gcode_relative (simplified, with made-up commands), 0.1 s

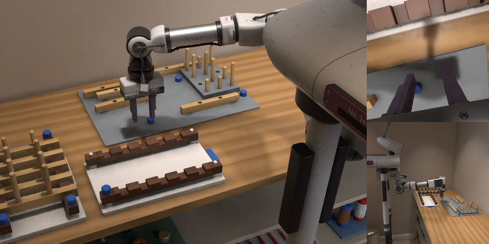R 738 237 73, 0 0 -100, 1 100 0, 40. Base. Camera -380 593 855, 76 -32 -57, -39 -92 0

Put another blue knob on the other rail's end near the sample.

G91 G1 X11.3 Y-8.8 Z-6.7
